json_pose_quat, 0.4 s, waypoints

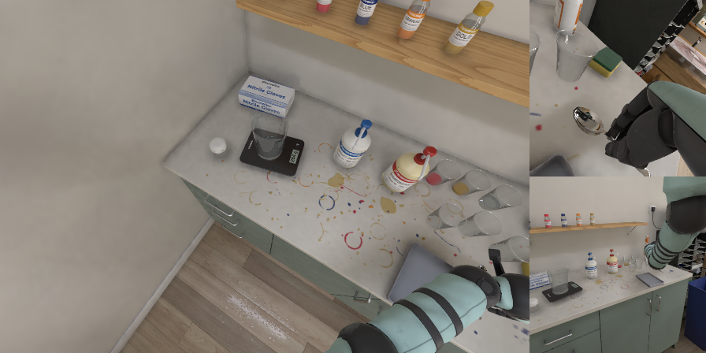R 548 -474 66, 8 2 -100, 31 -95 0, 2, tips 15 38 125, 21 54 125, 5 55 126, -11 51 121, -29 50 110. Base. Camera 254 32 724, 39 23 -89, 52 -86 0
{"arm": {"position": [0.548, -0.474, 0.066], "rotation": [0.005, -0.987, -0.157, -0.043], "gripper": 0.002, "thumb": [0.015, 0.038, 0.125], "index": [0.021, 0.054, 0.125], "middle": [0.005, 0.055, 0.126], "ring": [-0.011, 0.051, 0.121], "little": [-0.029, 0.050, 0.110]}, "base": [0.000, 0.000, 0.000]}

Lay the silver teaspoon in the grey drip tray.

{"arm": {"position": [0.506, -0.366, 0.068], "rotation": [0.008, -0.978, -0.203, -0.042], "gripper": 0.000, "thumb": [0.016, 0.045, 0.123], "index": [0.021, 0.050, 0.124], "middle": [0.005, 0.053, 0.125], "ring": [-0.011, 0.051, 0.122]}}
